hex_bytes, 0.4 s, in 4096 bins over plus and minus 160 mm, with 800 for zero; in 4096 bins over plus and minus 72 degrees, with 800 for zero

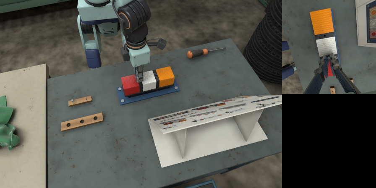R -30 604 431, 0 100 0, 34 0 -94, 8. Camera 720, -3 86 50, 100 4 0

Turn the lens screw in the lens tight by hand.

807805800801805CF8FFF
